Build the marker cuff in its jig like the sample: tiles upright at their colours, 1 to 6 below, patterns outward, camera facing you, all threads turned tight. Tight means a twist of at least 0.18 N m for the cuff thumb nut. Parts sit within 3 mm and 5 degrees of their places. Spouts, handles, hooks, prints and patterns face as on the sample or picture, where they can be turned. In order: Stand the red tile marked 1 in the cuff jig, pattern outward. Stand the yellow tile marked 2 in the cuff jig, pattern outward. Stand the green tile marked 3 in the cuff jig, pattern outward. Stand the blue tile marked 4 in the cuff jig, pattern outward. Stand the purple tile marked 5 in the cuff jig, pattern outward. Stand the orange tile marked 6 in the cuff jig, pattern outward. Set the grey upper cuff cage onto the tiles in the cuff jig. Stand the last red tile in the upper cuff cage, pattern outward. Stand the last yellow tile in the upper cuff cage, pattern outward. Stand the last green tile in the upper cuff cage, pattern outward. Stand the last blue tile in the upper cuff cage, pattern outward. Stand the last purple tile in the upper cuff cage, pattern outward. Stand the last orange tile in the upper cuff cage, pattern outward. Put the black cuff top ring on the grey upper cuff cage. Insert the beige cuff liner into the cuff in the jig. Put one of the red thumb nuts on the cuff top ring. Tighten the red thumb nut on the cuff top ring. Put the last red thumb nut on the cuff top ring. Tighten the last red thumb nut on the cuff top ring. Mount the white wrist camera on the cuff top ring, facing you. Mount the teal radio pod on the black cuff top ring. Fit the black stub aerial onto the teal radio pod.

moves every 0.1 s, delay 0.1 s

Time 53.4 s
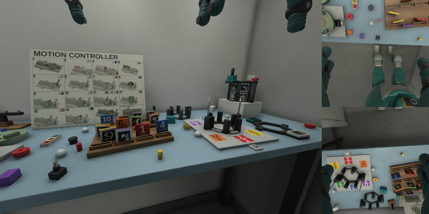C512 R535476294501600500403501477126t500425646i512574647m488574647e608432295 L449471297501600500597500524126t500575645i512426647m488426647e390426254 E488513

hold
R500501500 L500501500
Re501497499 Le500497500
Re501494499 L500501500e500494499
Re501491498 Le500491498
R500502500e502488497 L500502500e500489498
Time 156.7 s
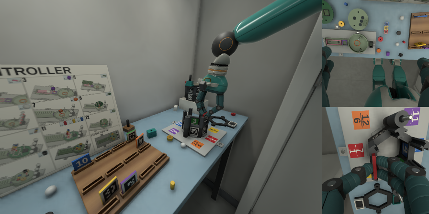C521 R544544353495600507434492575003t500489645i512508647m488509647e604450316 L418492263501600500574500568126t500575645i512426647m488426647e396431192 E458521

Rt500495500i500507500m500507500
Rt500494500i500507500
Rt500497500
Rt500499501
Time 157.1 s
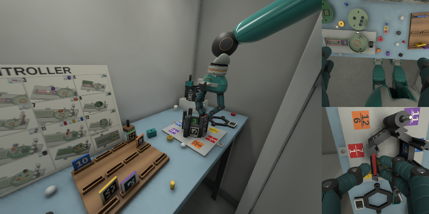C521 R544544353495600507434492575014t500483645i512515647m488515646e604450316 L418492263501600500574500568126t500575645i512426647m488426647e396431192 E458521

hold
hold
hold
R498492498
R494483495
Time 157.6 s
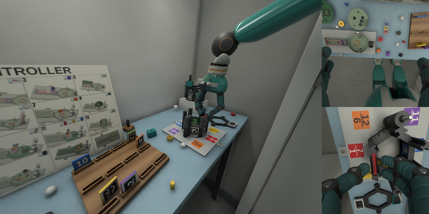C521 R544544353495600507434492575016t500483646i512516647m488516647e604450316 L418492263501600500574500568126t500575645i512426647m488426647e396431192 E458521

R483481485499498500500
R472485476499496499500
R465489471499496498500
R462493469499496498500
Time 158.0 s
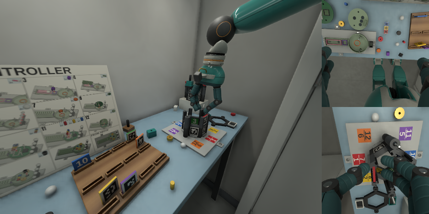C521 R534536345496600506431493572016t500483646i512516647m488516647e603450317 L418492263500600500574500568126t500575645i512426647m488426647e396431192 E458521

R461495468499496499500
R462497468499496499500e471505520
R462498468499495499500
R461499468499495499500
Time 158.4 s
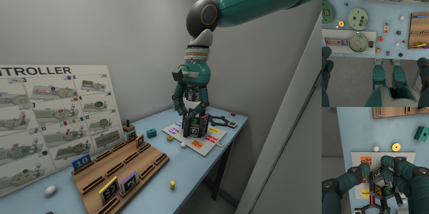C521 R517534331498600505427495568016t500483646i512516647m488516647e592453325 L418491263500600500574500568126t500575645i512426647m488426647e396431192 E458521

R461500468498496499500
R461500469499496499500
R462502469499496499500
R462504468499495499500e449507510
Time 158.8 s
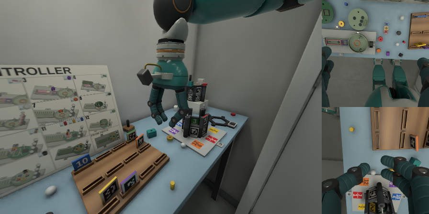C521 R499534317499600503422497563016t500483646i512516647m488516647e572457334 L418492263500600500574500568126t500575645i512426647m488426647e396431192 E458521

R462505469499495499500
R462507469499496499500
R463512470499496499500
R464518472499496500500
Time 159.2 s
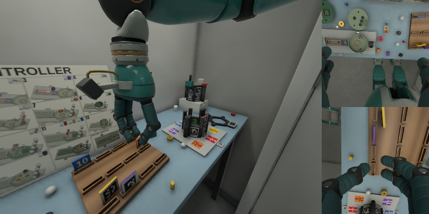C521 R482537303501600502418500557016t500483646i512516647m488516647e549461337 L418492263500600500574500568126t500575645i512426647m488426647e396431192 E458521

R470525476499497500500
R478530481499498500500e468519493
R488528489
R496521497
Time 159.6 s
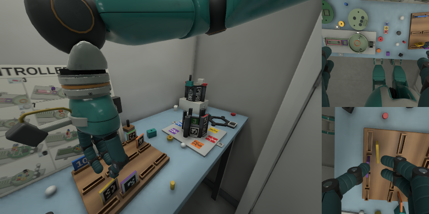C521 R470549293502600501416501554016t500483646i512516647m488516647e530469334 L418492263501600500574500568126t500575645i512426647m488426647e396431192 E458521

R499511500
hold
R500500500500499500500
hold
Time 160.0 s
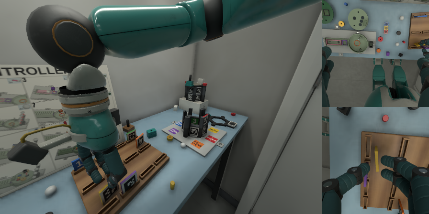C521 R470553292501600501416501554016t500483646i512516647m488516647e528473333 L418491263500600500574500568126t500575645i512426647m488426647e396431192 E458521

hold
R499507502
R498513502500500501500
R499514501
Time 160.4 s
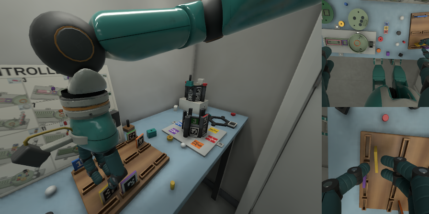C521 R470555293501600501415501553016t500483646i512516647m488516647e528474333 L418492263501600500574500568126t500575645i512426647m488426647e396431192 E458521

R500512500
R500508500
hold
hold
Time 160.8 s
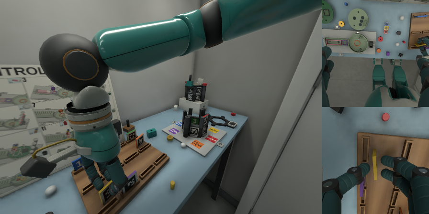C521 R469559293501600501415500553016t500483646i512516647m488516647e528477333 L418492263501600500574500568126t500575645i512426647m488426647e396431192 E458521

hold
Rt500505500i500495500m500495500
hold
Rt500506500i500495500m500495500
Rt500506500i500495500m500495500
Rt500505500i500495500m500495500
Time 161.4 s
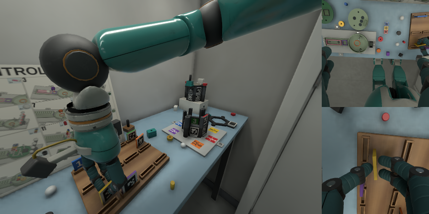C521 R469559293501600501415500553007t500488646i512512647m488512647e528477333 L418491263501600500574500568126t500575645i512426647m488426647e396431192 E458521

Ri500495500m500495500
Rt500507497i500495498m500495498
Rt500520489i500486493m500486493
Rt500530480i500477487m500477487
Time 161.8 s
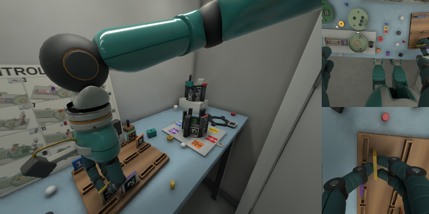C521 R469559293500600501415500553002t500490646i512509647m488509647e528477333 L418492263501600500574500568126t500575645i512426647m488426647e396431192 E458521

Rt500532478i500475486m500475486
Ri500475486m500475486
hold
hold
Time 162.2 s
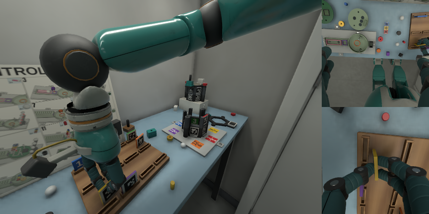C521 R469559293501600501415500553000t500493645i512508646m488508646e528477333 L418492263501600500574500568126t500575645i512426647m488426647e396431192 E458521

R500489500m500474485
R501477501500499500500
R504465504500498500500
R509457508499497500500e516471505
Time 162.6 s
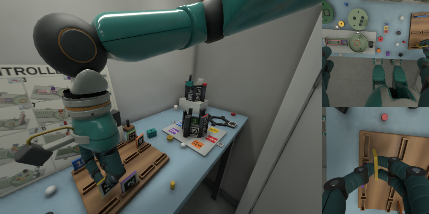C521 R470552293500600501415500552000t500493645i512508646m488508646e528474333 L418491263501600500574500568126t500575645i512426647m488426647e396431192 E458521

R517456514499496500500e527468506
R524461521500494501500
R530468527500491501500
R535475530500490500500
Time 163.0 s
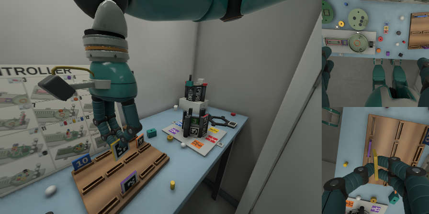C521 R478534301499600500411499545000t500493645i512508646m488508646e540461336 L418491263501600500574499568126t500575645i512426647m488426647e396431192 E458521

R536481533500490501500
R537487534500489501500
R539492535500489501500
R539495536500489501500
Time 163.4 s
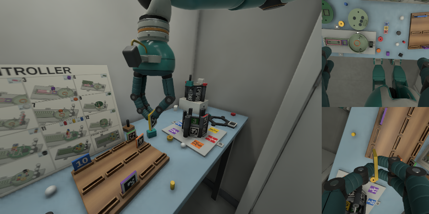C521 R495526316498600499405498530000t500493645i512508646m488508646e564455335 L418491263501600500574499568126t500575645i512426647m488426647e396431192 E458521

R539497536500488501500e546489483
R539499536500488501500
R538500536501489501500
R539502535501489501500
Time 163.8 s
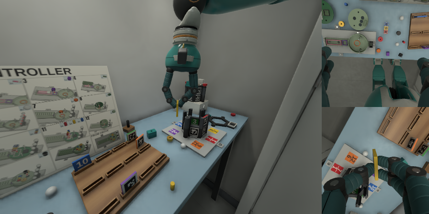C521 R512526332496600498401496514000t500493645i512508646m488508646e586452328 L418492263500600500574500568126t500575645i512426647m488426647e396431191 E458521

R538501536501488501500
R539502536501488501500
R539505536501489501500
R538506536501489501500
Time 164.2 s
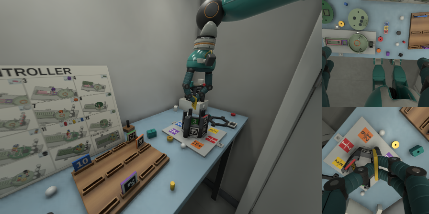C521 R530527348495600498400494496000t500493645i512508646m488508646e599450320 L418492263501600500574500568126t500575645i512426647m488426647e396431192 E458521

R536510534501489501500
R532514530501490501500
R521517520501493501500
R510517509
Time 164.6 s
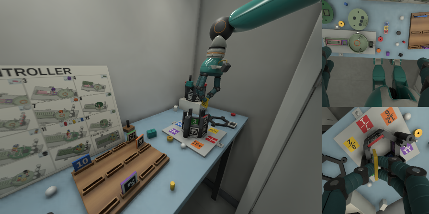C521 R545532361493600497402493481000t500493645i512508646m488508646e603450317 L418492263501600500574500568126t500575645i512426647m488426647e396431192 E458521

R503511503
hold
Rt500530480i500474485
hold
hold
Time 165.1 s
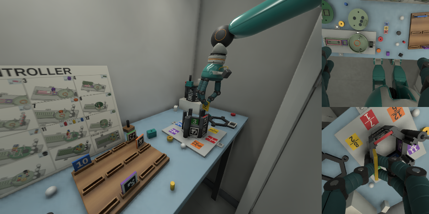C521 R547536363493600498402493480000t500493645i512508646m488508646e603451317 L418492263500600500574500568126t500575645i512426647m488426647e396431192 E458521

R500502500500499500500
R500504500
R500505500500499500500
R501505501500498499500
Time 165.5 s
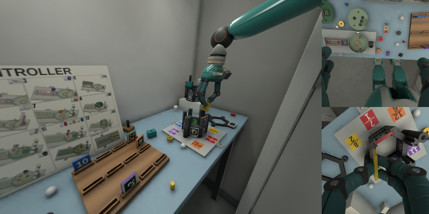C521 R547537363493600498403493479000t500493645i512508646m488508646e603451317 L418492263501600500574500568126t500575645i512426647m488426647e396431192 E458521

R501505501
R500505500
R500505499
R500505500
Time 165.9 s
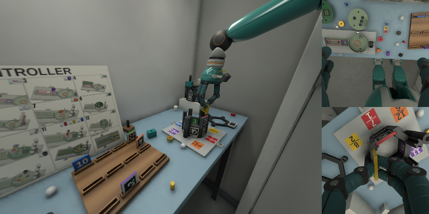C521 R547539363494600498403494477000t500493645i512508646m488508646e602452318 L418492263501600500574500568126t500575645i512426647m488426647e396431192 E458521

R500505500
R500505500
R500505500
R500505500
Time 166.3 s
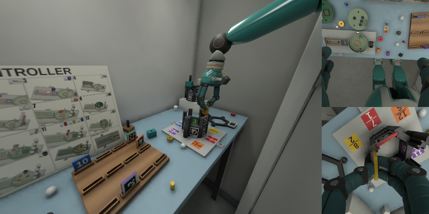C521 R547541363494600498403493477000t500493645i512508646m488508646e602452319 L418492263501600500574500568126t500575645i512426647m488426647e396431192 E458521

R500505500
R500505500
R500504500
R500504500
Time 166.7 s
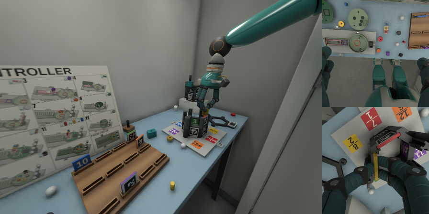C521 R547544363494600498403493477000t500493645i512508646m488508646e601453319 L418492263501600500574500568126t500575645i512426647m488426647e396431192 E458521

R500504500
hold
hold
hold
Rt500516492i500486494m500486494
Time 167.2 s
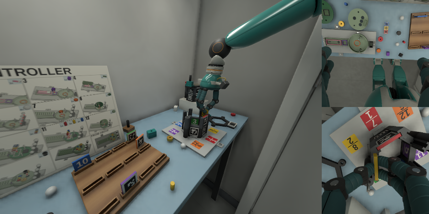C521 R547545363494600498403493477000t500493645i512508646m488508646e601454320 L418492263501600500574500568126t500575645i512426647m488426647e396431192 E458521

Rt500499500i500499500m500499500
Rt500499500i500501500m500501500
Rt500498500i500503500m500503500
Rt500498499i500504499m500504499
Rt500494499i500506499m500506499
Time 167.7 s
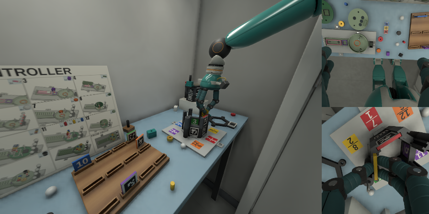C521 R547545363494600498403493477004t500489646i512510647m488510647e601454320 L418492263501600500574500568126t500575645i512426647m488426647e396431192 E458521

Rt500494500i500505500m500505500
hold
hold
hold
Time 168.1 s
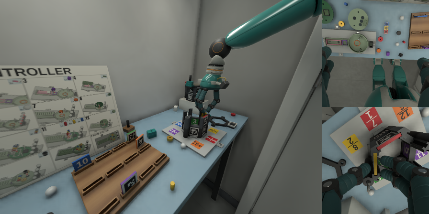C521 R547545363494600498403493477014t500484645i512516646m488515646e601454320 L418492263501600500574500568126t500575645i512426647m488426647e396431192 E458521

hold
hold
R499490500t500502500i500499500m500499500
R495481498500502500500t500507497i500494498m500494498
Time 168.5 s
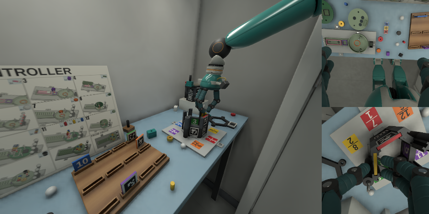C521 R547544363494600498403494477015t500483645i512516647m488516646e601454320 L418492263501600500574500568126t500575645i512426647m488426647e396431192 E458521

R481477494500507500500t500502499i500498499m500498499
R467478490500511500500t500507497i500494498m500494498
R458483488500514500500t500497502i500502501m500502501
R454489486500516500500e479502515
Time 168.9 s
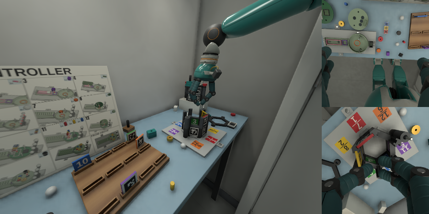C521 R537535360493600499401493490005t500489643i512511645m488511645e600452320 L418492263500600500574500568126t500575645i512426647m488426647e396431192 E458521

R452493485500517500500e474503517
R451495486500517501500e470506518
R451498486500517501500e469506517
R451499486501517501500
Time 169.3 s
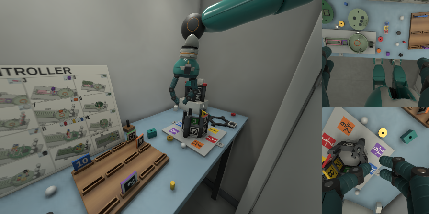C521 R515532354493600502401493515012t500485645i512514646m488514646e589454327 L418492263500600500574500568126t500575645i512426647m488426647e396431192 E458521

R451501485501517501500
R452503485500517501500
R452506486500517501500
R452510487500517501500
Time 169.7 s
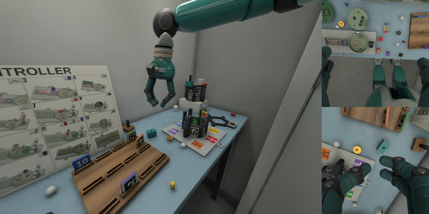C521 R493533347493600505409491540012t500485645i512514646m488514646e572457334 L418492263500600500574500568126t500575645i512426647m488426647e396431192 E458521

R454516487500517502500e456510506
R458522488501515502500
R467530490501511501500
R478536493500508501500
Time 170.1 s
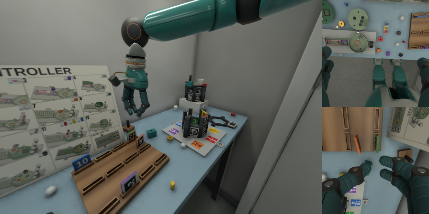C521 R473541342492599508420489560012t500485645i512514646m488514646e552463337 L418492263500600500574500568126t500575645i512426647m488426647e396431192 E458521

R488531497500505501500
R496523499
R499512500
hold
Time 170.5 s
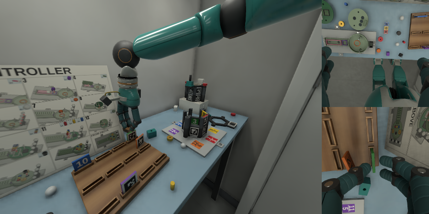C521 R469553340492599508424489564012t500485645i512514646m488514646e544471337 L418492263500600500574500568126t500575645i512426647m488426647e396431192 E458521

hold
R501506500500500501500
R502511501
R501513501
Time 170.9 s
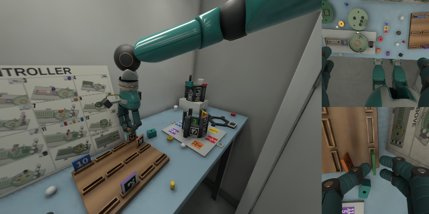C521 R469555341492599509424488564012t500485645i512514646m488514646e545472337 L418492263501600500574500568126t500575645i512426647m488426647e396431192 E458521

R500511500
R500506500
R500502500
hold
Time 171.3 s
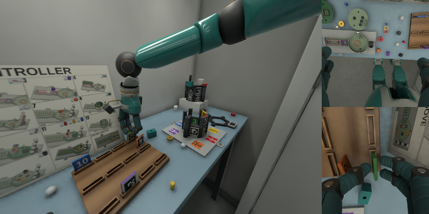C521 R469559341491599509424488564012t500485645i512514646m488514646e544474336 L418492263501600500574500568126t500575645i512426647m488426647e396431192 E458521

hold
Rt500504500i500497500m500497500
Rt500505500i500496500m500496500
Rt500505500i500496500m500496500
Rt500505500i500496500m500496500
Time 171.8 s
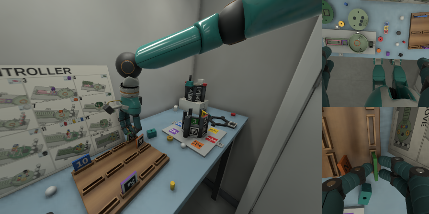C521 R469559341491599509424488564006t500488646i512512646m488511646e544474336 L418492263501600500574500568126t500575645i512426647m488426647e396431192 E458521

Rt500505500i500496500m500496500
Rt500501500i500499500m500499500
Rt500512494i500491496m500491496
Rt500524485i500481490m500481490
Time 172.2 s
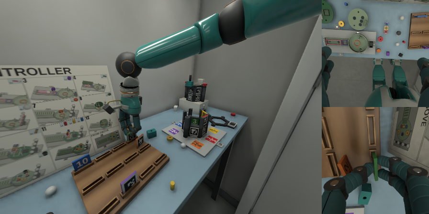C521 R469559341491599509424488564002t500490646i512510647m488510647e544474336 L418492263501600500574500568126t500575645i512426647m488426647e396431192 E458521

Rt500532478i500475486m500475486
Rt500530479
Rm500475486
Rt500529480
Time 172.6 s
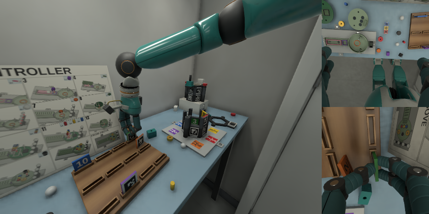C521 R469559341491599509424488564000t500493644i512509646m488509646e544474336 L418492263501600500574500568126t500575645i512426647m488426647e396431192 E458521

hold
R500498500
R500490500e501491501
R501479501500499500500
R505467502500496500500
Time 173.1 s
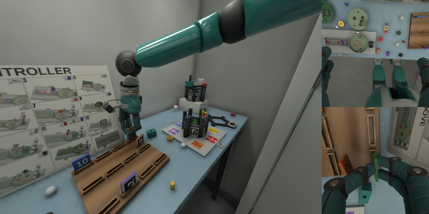C521 R469557341491599509424488564000t500493644i512509646m488509646e544473337 L418492263501600500574500568126t500575645i512426647m488426647e396431192 E458521

R510459504500492499500
R519458507500486498500
R528462511500478498500
R535470515500472497500
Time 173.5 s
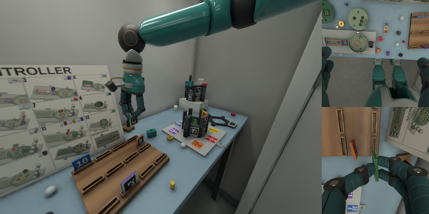C521 R474540343492599508417489554000t500493644i512509646m488509646e551464337 L418491263501600500574499568126t500575645i512426647m488426647e396431192 E458521

R541478518500467497500e536484495
R544485519500464497500
R545491519500463497500
R546495520500462497500
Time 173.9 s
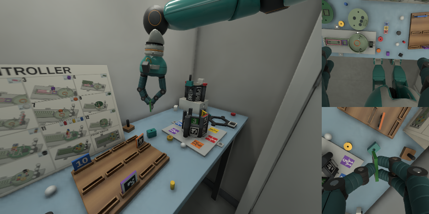C521 R492530350493600503401493509000t500493644i512509646m488509646e568457335 L418492263501600500574500568126t500575645i512426647m488426647e396431192 E458521

R547498521499462498500
R547501520499462499500
R546502521499462499500
R546502521499461499500
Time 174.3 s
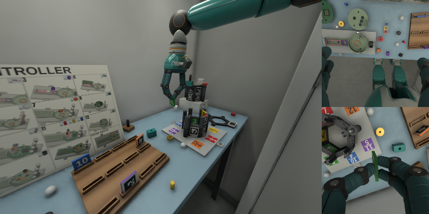C521 R513528359496600498411495454000t500493644i512509646m488509646e582456330 L418491263501600500574499568126t500575645i512426647m488426647e396431192 E458521

R545503520499462500500
R543506519499464501500e516497491
R539510517499468500500t500528481i500475486e510497494
R526513511499478500500
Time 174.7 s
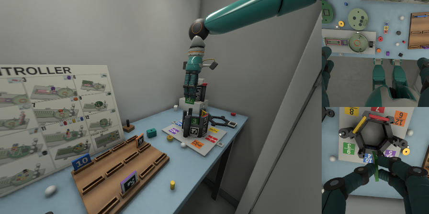C521 R533530367498600493450493414000t500493644i512509646m488509646e591455326 L418491263501600500574500568126t500575645i512426647m488426647e396431192 E458521

R512515505500489500500
R503509502
R500503501500499500500
R500501500
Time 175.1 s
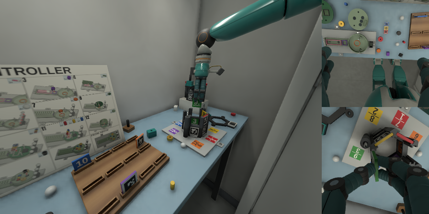C521 R540535370500600492469492405000t500493644i512509646m488509646e593455326 L418492263501600500574500568126t500575645i512426647m488426647e396431192 E458521

hold
hold
hold
R500501500499500500500
R501503501497500501500
